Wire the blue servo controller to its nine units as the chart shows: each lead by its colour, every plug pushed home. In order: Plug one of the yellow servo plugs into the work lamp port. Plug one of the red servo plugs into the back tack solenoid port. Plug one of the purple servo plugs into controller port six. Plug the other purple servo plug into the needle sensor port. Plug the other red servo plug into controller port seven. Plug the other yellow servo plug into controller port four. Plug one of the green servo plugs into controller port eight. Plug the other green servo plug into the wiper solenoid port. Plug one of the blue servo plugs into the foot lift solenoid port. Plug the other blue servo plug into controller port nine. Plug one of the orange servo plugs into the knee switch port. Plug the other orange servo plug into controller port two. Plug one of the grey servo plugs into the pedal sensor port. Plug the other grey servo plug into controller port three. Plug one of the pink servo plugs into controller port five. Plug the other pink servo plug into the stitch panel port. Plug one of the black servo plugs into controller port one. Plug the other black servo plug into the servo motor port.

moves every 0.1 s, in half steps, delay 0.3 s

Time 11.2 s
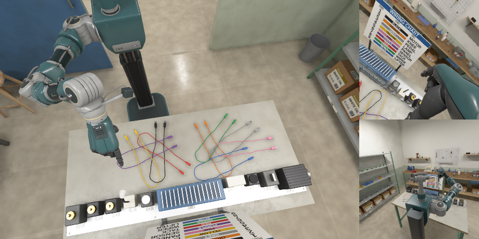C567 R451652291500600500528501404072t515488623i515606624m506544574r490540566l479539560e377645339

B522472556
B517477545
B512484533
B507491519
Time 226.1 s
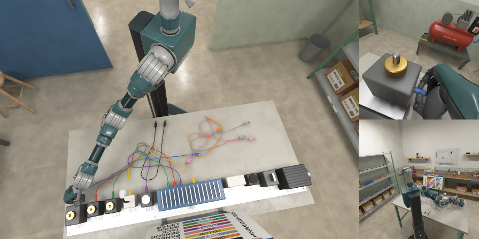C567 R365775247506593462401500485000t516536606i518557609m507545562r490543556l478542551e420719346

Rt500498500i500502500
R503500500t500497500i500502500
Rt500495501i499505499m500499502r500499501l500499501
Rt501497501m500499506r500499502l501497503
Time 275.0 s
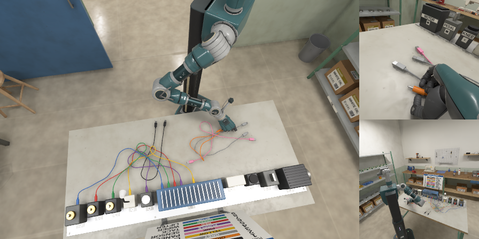C567 R583785363534591522555500416010t517529606i518565608m506543574r490540566l479539559e476712384

Ri501495500
Ri501495500
Rt500501500i501495500
Rt500499500i500498499
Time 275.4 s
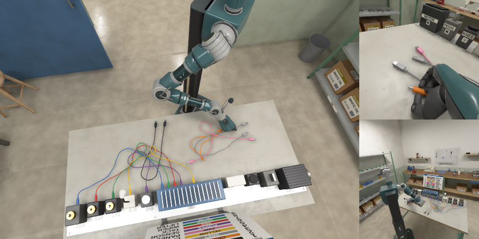C567 R583786363534591522555499417004t518533606i518561608m506543574r490540566l479539559e476712384

Rt500504498i501494497m500500498r500500498l500500499
Rt501509496i502490495m500500497r500500497l500500497
Rt501510496i502489495m500500497r500500497
Rt501510496m500500497r500500497l501500497
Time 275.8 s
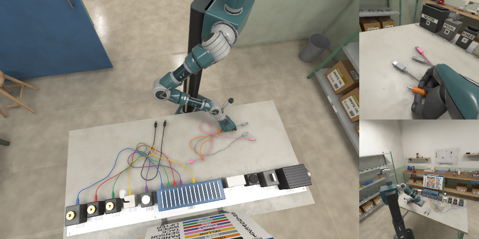C567 R583786362534591522555499416003t518533606i519558608m506543574r490540566l479539559e476713384

R500504503m500500497r500500497
Rm500500497r500500497l501501498
Rt501510495i501489494m500500497r500500497l500500498
hold
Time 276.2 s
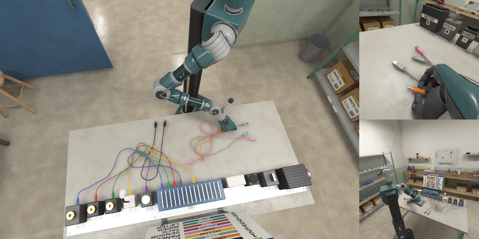C567 R583786363534591522555499416000t518535606i520557607m507543570r490540562l479539556e476713384

Rm500500497r500501497l500500498
hold
Rm500500497
Rm500501498r499501499l500501499
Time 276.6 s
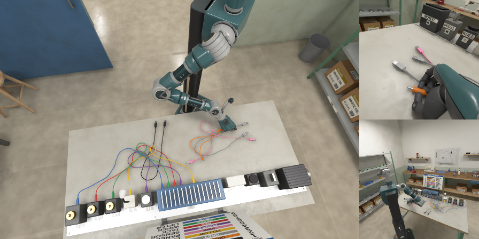C567 R583786363534591522555499417000t518535606i519557607m507543567r490540559l479539554e476713384

R498498501
R498488501
R500470500t501511495m500501499r500501499l500501499
R503450498502504499500t500507497i501492497
R505438484502520499500t500505498i501495498r500501499l500501499e492492509
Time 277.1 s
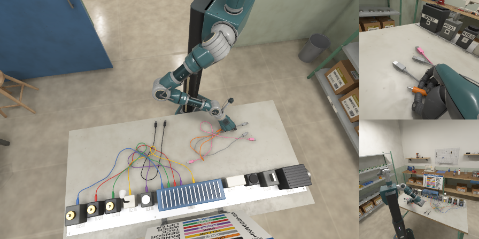C567 R583785363534591522555500417001t518535606i519557607m507544563r490542557l479540552e476712384

R507432470502536499500r500501499e501512534
R507438460500548497500i501494497e515534554
R509448456500554497500t501507497i501493496e531550562
R510456453500556497500t501508496i501492495e550560560
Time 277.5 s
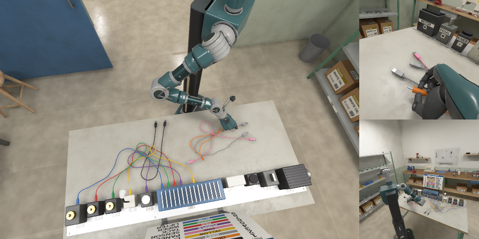C567 R583777361536591521550500414002t518535606i519557608m507545563r490542556l478541551e474710384

R511460452500556500500t501509496i501491495e564564552
R511464452498556501500t501510495i501490495e578568542
R511468452498556501500t501511494i502489494e589566533
R511476452500556500500e597562523
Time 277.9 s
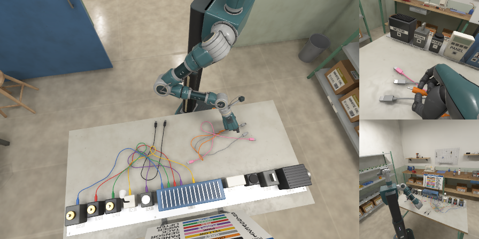C567 R584765351543590507516500401002t517534606i519557608m507545563r490543556l478542551e480719396

R513484450500556500500e595550497
R513494450500556500500e589540476
R511502452498556501500e583530461
R513514453500556503500e582524459
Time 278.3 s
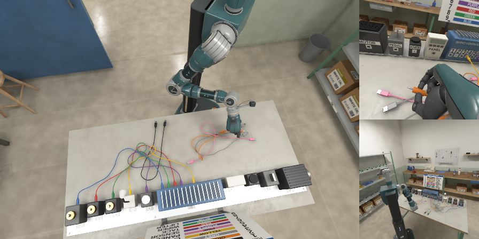C567 R586758340542590490476500403001t517535606i518556608m507545562r490543556l478542551e497732403

R513522453501556502500e579518456
R513526453500554500500e578514457
R510528453500554500500e583510468
R509530451501556502500t501509496i502491495e593508478
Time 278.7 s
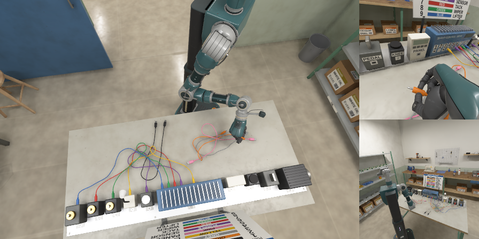C567 R588759329534590474440500420001t517535606i519556608m507545562r490543556l478542551e515739397

R510530453501556502500t501508496i501492496e598502477
R511528457501552502500t501510495i501491495
R509526458503546500500t502511495
R507528460503536500500t502511494i502490494
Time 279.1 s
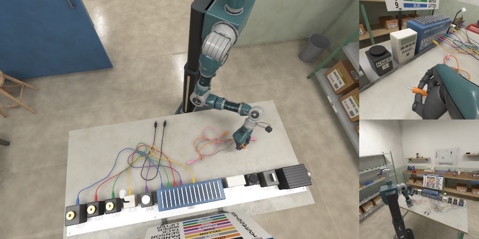C567 R590765318522590463414500450001t517535606i519556608m507545562r490543556l478542551e532741391

R507530462501528502500t502510495
R505526469500516500500t501511494
R503520478
R502510489t502510495i502491495
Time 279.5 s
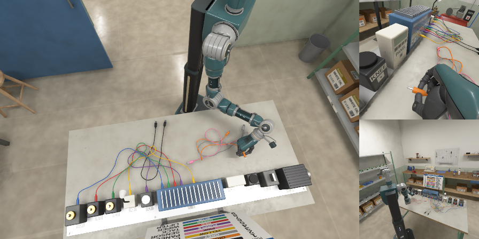C567 R592771309508591460402500481001t517535606i518556608m507545562r490543556l478542551e550740385

R500502497500500500500t501506497i501494497
Rt501505498i501495498
hold
hold
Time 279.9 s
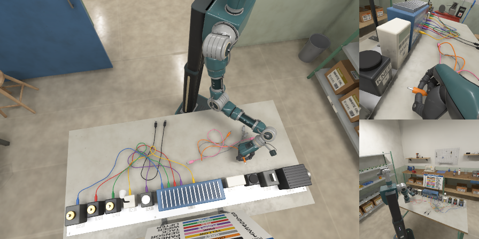C567 R592776303505591459401500488001t517535606i519556608m507545562r490543556l478542551e555738382

Ri501495497
R498498504
R496496505
hold
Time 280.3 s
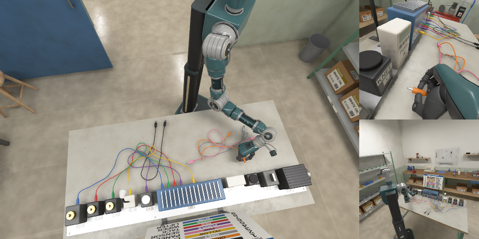C567 R593776303505591460401500488002t517534606i519557609m507545562r490543556l478542551e555738382

hold
hold
hold
hold
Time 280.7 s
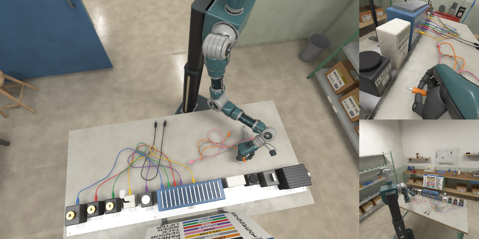C567 R592776304505591460401500488002t517534606i519557608m507545562r490543556l478542551e554738382

R500498493
R502498483500502500500
R504498475
R504498472502502499500
R504498472502502499500
R504498472501504502500
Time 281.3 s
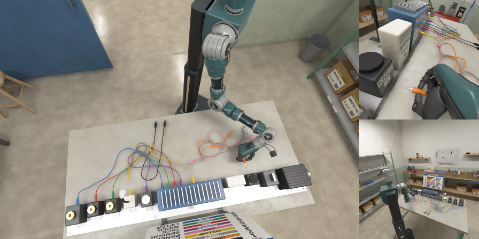C567 R592776302505591460401500489002t517534606i519557608m507545562r490543556l478542551e555738381

R506496471
R504496472
R503498480
R502498489
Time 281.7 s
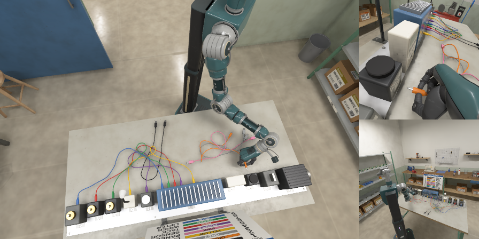C567 R593776296504592461400500491002t517534606i519557608m507545562r490543556l478542551e559735376

R501498494
R501498494
R502498496
R502498496
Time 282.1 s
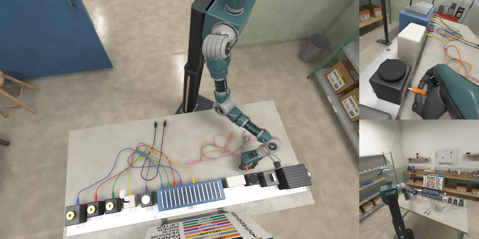C567 R594776291503592461400499491002t517534606i519557608m507545562r490543556l478542551e561733372

hold
Rt501507497i501494497
Rt502508496i501493496
Rt502509496i502492496
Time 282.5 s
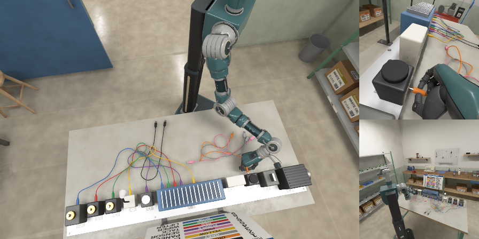C567 R595776290503592461400499491002t517534606i519557608m507545562r490543556l478542551e562733371

Rt502511494i502489494m500500501r500500501l500500501
Rt503518490i503483489
Rt503521487i504481486
R500496497t504521487i505480487
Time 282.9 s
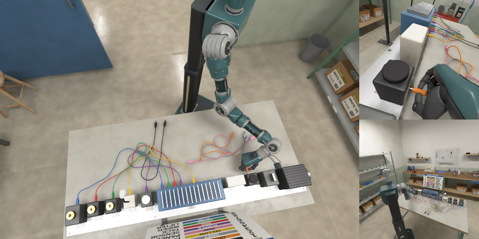C567 R595776289503592461400499491001t517535606i519557608m507545562r490543556l478542551e562733371

R501496494m500500499r500500499
R502496489
R502496489499500498500l501500499
R502498489
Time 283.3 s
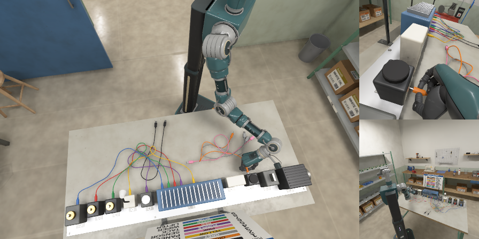C567 R595776289503592461400499491000t517535606i519556608m507545563r490543557l478542551e562732371

R503496488
R504496485
R504496482
R505494479
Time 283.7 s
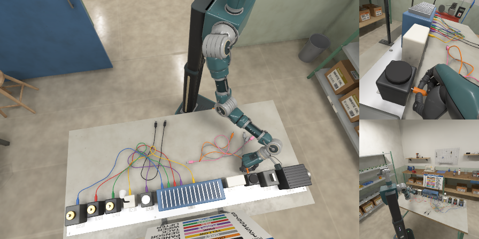C567 R595776288503592461400500491000t516536606i518556608m507545562r490543556l478542551e563732370

R505494479
hold
R503496488
hold
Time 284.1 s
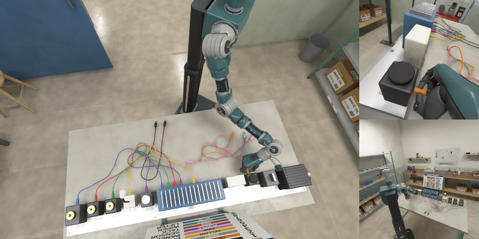C567 R595776286503592461400500491000t515536606i518557608m507545562r490543556l478542551e564731369

hold
R502496493
R500498497
R500498503
R498500507t504516491i503484490
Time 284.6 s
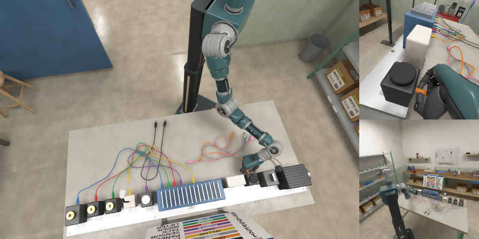C567 R595776286503592461400500492000t515536605i518557608m507545562r490543556l478542551e564730368

R498500507t501506497i501494497
Rt499500500i499500500
Rt499499500i499501500
Rt499498500i500502500
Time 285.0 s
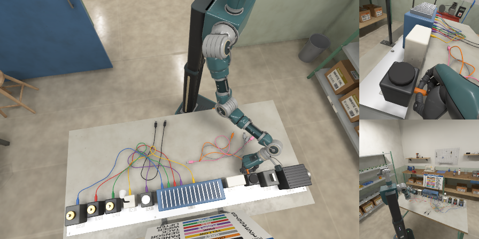C567 R595776287504592460400500491000t516536606i519556608m507545562r490543556l478542551e563731369

Rt500498500
Rt500495499i499505499m500499502r500499502l500499501
Rt501495500i499506499m500499506l501497503
Rt502497500i500504499r500498506l500499504
Rt502501501i500501500m500500506r500499504l500499503
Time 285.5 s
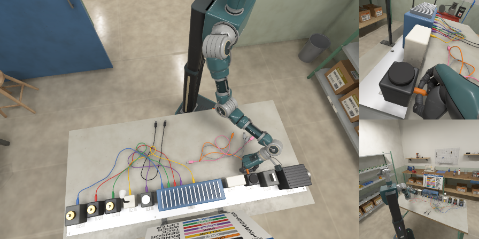C567 R595776287504592460400500491004t515533606i518559609m507545562r490543556l478542551e563732370

R499494506i500499500m500500506l500500505
R498478514r500500502
R495460526502498499500t501500500m500500503l501500504e483508508
R491454544504488495500r500500502
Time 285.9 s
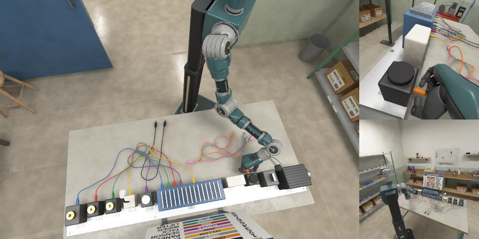C567 R595776287504592460400500491010t516529606i518564608m507544569r490541561l478540554e563732370

R486458558507474492500t500498500i500502500r500500502
R485472556513458488500r500500502
R485482546518446484500t500498500i500502500r500500502
R486490538519440486500e418514516
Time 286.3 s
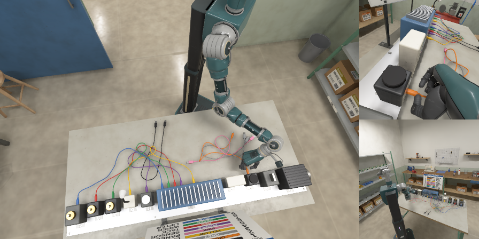C567 R594769292506592462401502488009t518530606i518564608m507544574r490541563l479539559e559734373

R486494535519438488500t500499500i500501500e419506508
R486496535518436491500e422502503
R487496537518436494500e427498502
R487496537516436495500e429492495
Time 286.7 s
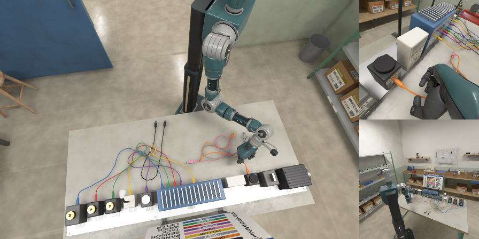C567 R592765302526594478412514455012t517528606i518566608m507544574r490541565l479539560e543739379

R487496537514436499500
R486498538510434500500
R487498540507434500500
R487498540504434499500
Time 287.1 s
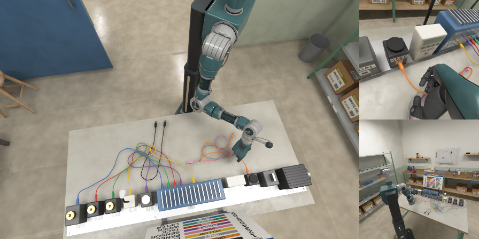C567 R590765311534594505441526423013t517528606i518566608m507544574r490541566l479539560e528739380

R487498537500436500500
R487500537496436498500
R489500538494438495500
R487500540491438492500
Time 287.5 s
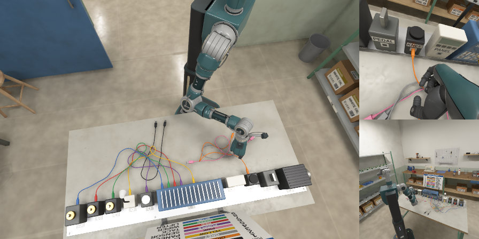C567 R587764319526593526482531406013t517528606i518566608m507544574r490541566l479539560e514735379

R489502538490440487500
R489506538491440484500
R489512538492442483500
R489518536493442480500
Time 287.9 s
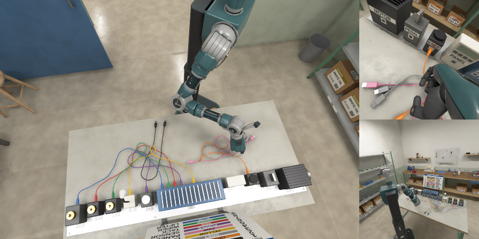C567 R584765327516594531527527407013t517528606i518566608m507544574r490541566l479539560e501730378

R491524534493444478500
R491528532495450476500
R491532529499456478500
R494536522501464482500
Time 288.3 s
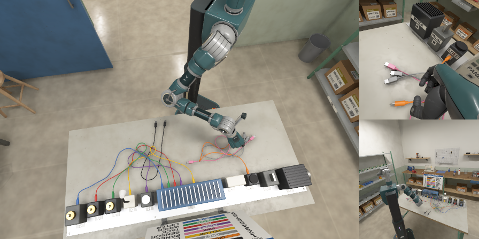C567 R582767334513594532566516426013t517528606i518566608m507544574r490541566l479539560e488722379

R495538516501472484500
R497536510501484492500
R499530506
R502518503500498500500
